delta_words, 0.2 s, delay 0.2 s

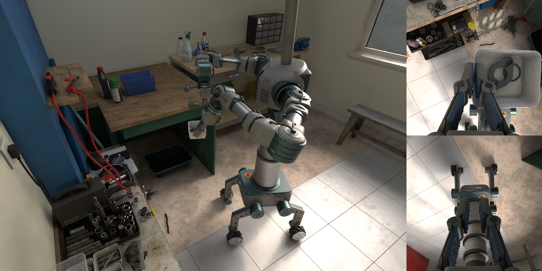R 3 598 1101, 1 100 1, -8 -1 100, 14. L -34 576 844, -51 86 4, -8 -10 99, 2. Base. Camera 924, -1 57 82, 100 1 0

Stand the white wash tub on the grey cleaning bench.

R left 1 away 7 tipnear 1 L up 1 away 8 tipnear 1 close 2 B423424407
